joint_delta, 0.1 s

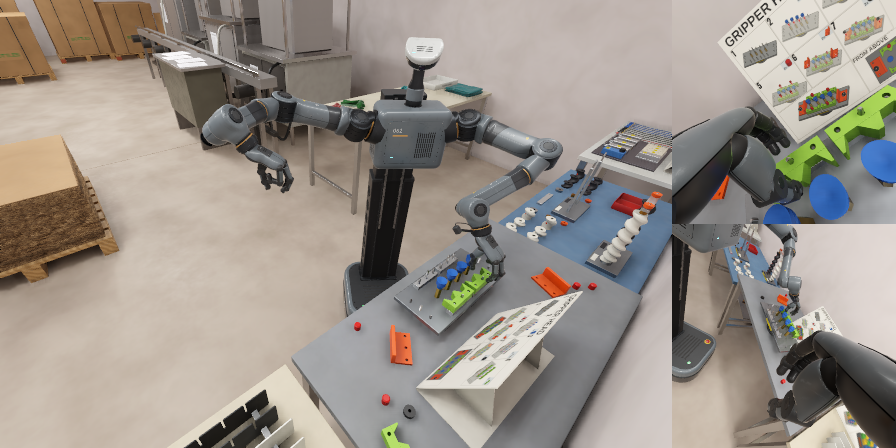R joints 62 106 -66 66 -36 99 81, 448 -501 410, 0 1 -100, 17 98 1, 33, tips 17 22 124, 26 71 125, 6 71 124, -13 40 67. L joints 67 63 -91 119 38 -81 120, 559 177 130, 0 -3 -100, -81 -58 1, 47, tips 17 -15 124, 26 -78 124, 6 -78 125, -13 -40 66. Torso joints 730. Base. Camera 1275 -379 898, -79 6 -61, 6 100 2

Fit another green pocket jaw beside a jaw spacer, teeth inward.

R502498501497499502501499t500500500i500500500m500500500r500500500 L532526524531546476480499t500500500i500500500m500500500r500500500 T499 B500500500
